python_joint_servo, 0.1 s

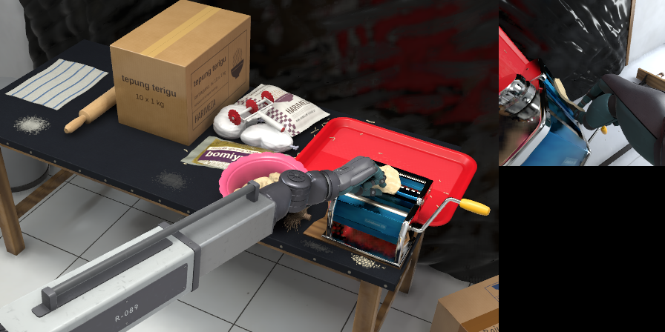R joints -30 84 187 95 22 -114, 841 364 703, 74 -13 -66, 65 39 65, 0, tips 16 41 122, 16 59 122, 6 33 72, -8 29 65, -17 31 57. Torso joints 343. Camera 210 -655 1632, 25 76 -60, 96 -29 2
arm.servo_j([-0.524, 1.459, 0.187, 1.653, 0.387, -1.990])
arm.gripper.move(0.000)
arm.move_thumb(0.016, 0.041, 0.122)
arm.move_index(0.016, 0.059, 0.122)
arm.move_middle(0.006, 0.033, 0.072)
arm.move_ring(-0.008, 0.029, 0.065)
arm.move_little(-0.017, 0.031, 0.057)
torso.move(0.343)

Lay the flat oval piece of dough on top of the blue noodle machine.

arm.servo_j([-0.523, 1.460, 0.185, 1.657, 0.386, -1.994])
arm.gripper.move(0.031)
arm.move_thumb(0.015, 0.011, 0.122)
arm.move_index(0.015, 0.084, 0.123)
arm.move_middle(0.006, 0.035, 0.082)
arm.move_ring(-0.009, 0.031, 0.077)
arm.move_little(-0.017, 0.032, 0.067)
